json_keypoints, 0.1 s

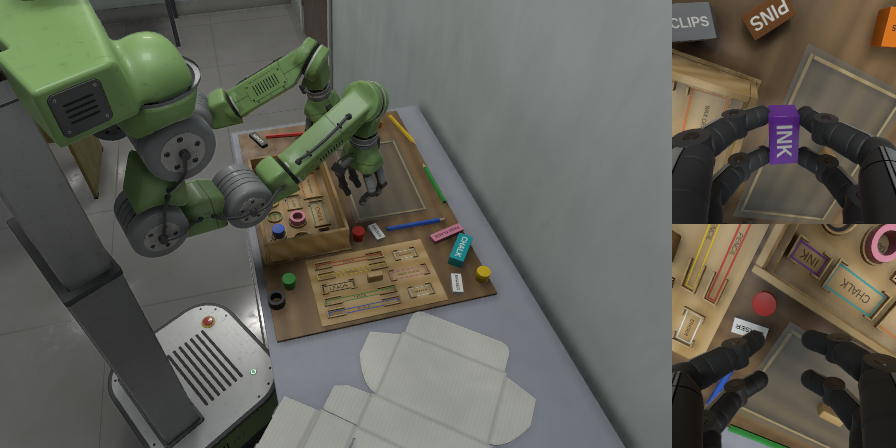R 464 -259 136, 0 1 -100, -6 100 1, 28, tips 19 -22 147, 18 22 147, -18 22 147, -18 -22 147. L 565 -48 122, 20 -3 -98, 97 -16 20, 18, tips 19 16 147, 18 -18 147, -18 -17 146, -18 17 146. Base. Camera -163 -830 964, 46 48 -74, 72 -69 0
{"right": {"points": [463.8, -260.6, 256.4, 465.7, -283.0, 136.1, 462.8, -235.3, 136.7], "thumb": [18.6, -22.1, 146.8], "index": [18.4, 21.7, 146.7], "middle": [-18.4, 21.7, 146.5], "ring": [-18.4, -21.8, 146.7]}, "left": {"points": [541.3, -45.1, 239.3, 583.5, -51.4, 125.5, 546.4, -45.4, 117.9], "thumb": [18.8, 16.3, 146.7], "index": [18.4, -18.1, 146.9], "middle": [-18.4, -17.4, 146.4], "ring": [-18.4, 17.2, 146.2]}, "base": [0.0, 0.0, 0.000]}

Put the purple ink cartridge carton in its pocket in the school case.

{"right": {"points": [458.1, -315.3, 255.5, 464.0, -338.0, 135.5, 454.5, -291.7, 135.6], "index": [18.4, 21.6, 146.7], "middle": [-18.4, 20.9, 146.7], "ring": [-18.4, -22.1, 146.8]}, "left": {"points": [499.7, -79.8, 241.2, 536.0, -89.2, 126.6, 513.5, -83.5, 121.5], "thumb": [18.8, 4.8, 142.6], "index": [18.4, -0.6, 140.2], "middle": [-18.4, -2.2, 141.0], "ring": [-18.4, 2.9, 140.8]}}
